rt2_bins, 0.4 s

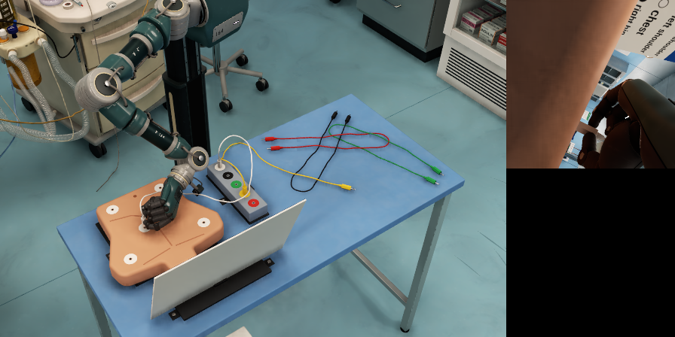R 330 -581 90, -45 -85 -27, 89 -46 -1, 1, tips 18 36 106, 18 57 108, 7 46 62, -10 44 56, -22 42 50. Base. Camera 1288 -1212 1340, -48 54 -69, 76 66 -1

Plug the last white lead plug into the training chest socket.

0 127 129 122 128 128 128 255 129 131 125 129 125 125 128 128 128 128 128 128 128 128 128 128 128 128
